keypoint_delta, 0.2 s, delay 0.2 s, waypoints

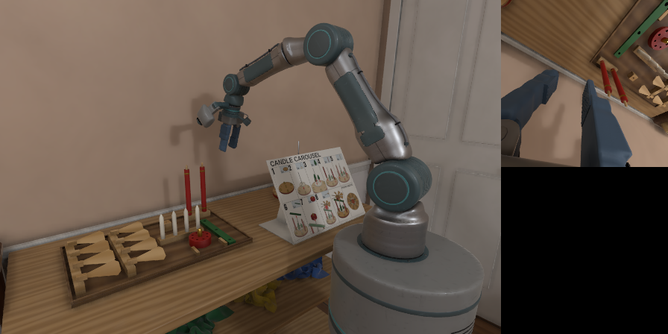R -107 221 1156, -23 96 16, -59 -1 -81, 44. Base. Camera 507, 0 25 97, 100 0 0

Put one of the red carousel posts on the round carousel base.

R404522464527505496504504504
